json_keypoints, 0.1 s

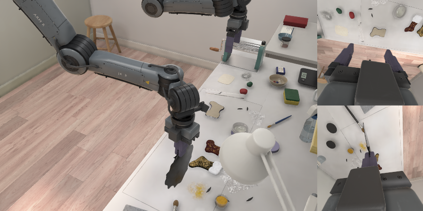R 516 -153 217, -1 0 -100, -98 18 1, 3. L 481 414 326, 0 0 -100, 0 -100 0, 94. Base. Camera 778 -744 909, -39 68 -62, 87 49 -1
{"right": {"points": [516.8, -152.5, 337.2, 527.5, -154.8, 217.2, 504.6, -150.6, 217.3]}, "left": {"points": [481.4, 414.1, 445.7, 481.3, 357.0, 325.8, 481.3, 471.0, 325.6]}, "base": [0.0, 0.0, 0.000]}

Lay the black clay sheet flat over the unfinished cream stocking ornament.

{"right": {"points": [517.2, -151.1, 337.3, 529.2, -153.5, 217.3, 503.7, -148.8, 217.4]}, "left": {"points": [481.6, 415.3, 446.3, 481.6, 358.3, 326.3, 481.6, 472.3, 326.3]}, "base": [6.4, 16.9, 0.015]}
